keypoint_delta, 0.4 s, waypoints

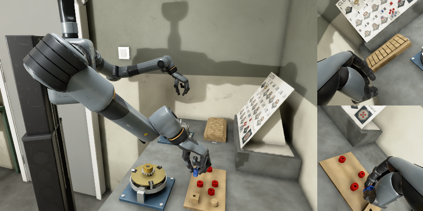R 120 429 628, 1 100 0, 100 -1 3, 7, tips 17 37 123, 25 59 124, 6 62 124, -13 42 58. L 139 320 1284, 0 100 1, -95 0 30, 13, tips 17 -32 124, 25 -62 124, 6 -61 124, -13 -40 66. Base. Camera 524, 0 30 95, 100 1 0

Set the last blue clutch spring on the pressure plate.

R499457604508499494489500510t501512496i500495499m500492497r500501499 L500500500496500502505500499t500500500i500500500m500500500r500500500 B500500500
